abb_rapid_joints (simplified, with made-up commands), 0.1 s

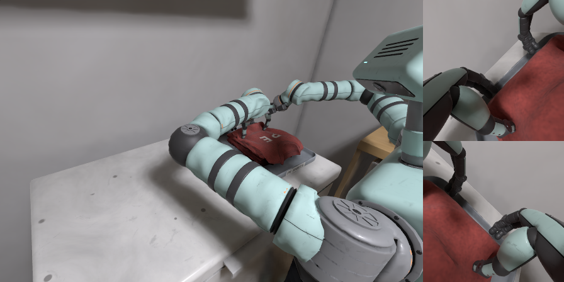R joints 102 73 -74 113 85 -70 89, 604 -151 60, 7 16 -98, 99 11 9, 48, tips 13 9 104, 18 70 105, 3 71 105. L joints 107 41 -70 98 82 -88 104, 603 -35 60, 6 -16 -99, -98 16 -9, 50, tips 13 -7 105, 18 -70 105, 4 -70 105. Torso joints 117. Base. Camera 101 497 447, 67 -53 -51, -60 -80 5
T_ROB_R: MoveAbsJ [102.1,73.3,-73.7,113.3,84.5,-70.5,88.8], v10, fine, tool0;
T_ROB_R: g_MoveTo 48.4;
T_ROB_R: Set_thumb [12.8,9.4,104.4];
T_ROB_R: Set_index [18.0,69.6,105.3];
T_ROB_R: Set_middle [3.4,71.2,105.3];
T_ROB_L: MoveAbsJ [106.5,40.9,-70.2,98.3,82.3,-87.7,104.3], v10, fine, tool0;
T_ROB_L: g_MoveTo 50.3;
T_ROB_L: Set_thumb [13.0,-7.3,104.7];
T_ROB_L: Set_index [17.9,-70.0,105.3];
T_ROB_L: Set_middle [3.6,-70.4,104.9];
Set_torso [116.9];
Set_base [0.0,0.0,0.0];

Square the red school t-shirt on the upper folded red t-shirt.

T_ROB_R: MoveAbsJ [102.1,72.8,-73.7,112.4,84.4,-70.2,88.2], v40, fine, tool0;
T_ROB_R: g_MoveTo 40.8;
T_ROB_R: Set_thumb [12.8,14.4,104.4];
T_ROB_R: Set_index [18.0,64.6,105.3];
T_ROB_R: Set_middle [3.4,66.2,105.3];
T_ROB_L: MoveAbsJ [106.4,40.6,-70.1,97.2,81.9,-87.2,103.3], v50, fine, tool0;
T_ROB_L: g_MoveTo 41.8;
T_ROB_L: Set_thumb [13.1,-11.6,104.7];
T_ROB_L: Set_index [17.9,-65.0,105.3];
T_ROB_L: Set_middle [3.6,-65.4,104.9];
Set_base [0.0,-0.1,0.0];
